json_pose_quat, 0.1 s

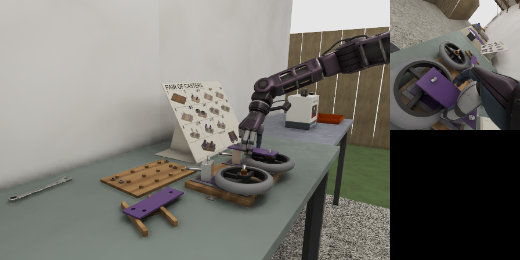R 417 -433 77, 1 -2 -100, 48 88 -1, 62, tips 13 2 105, 19 76 105, 5 76 105, -9 34 52, -19 33 47. Base. Camera 503 393 307, 11 -97 -21, -99 -12 1
{"arm": {"position": [0.417, -0.433, 0.077], "rotation": [0.006, 0.249, 0.968, -0.008], "gripper": 0.062, "thumb": [0.013, 0.002, 0.105], "index": [0.019, 0.076, 0.105], "middle": [0.005, 0.076, 0.105], "ring": [-0.009, 0.034, 0.052], "little": [-0.019, 0.033, 0.047]}, "base": [0.000, 0.000, 0.000]}

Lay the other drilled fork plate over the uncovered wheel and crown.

{"arm": {"position": [0.417, -0.433, 0.078], "gripper": 0.061, "index": [0.019, 0.076, 0.106], "ring": [-0.009, 0.034, 0.054], "little": [-0.018, 0.033, 0.048]}}
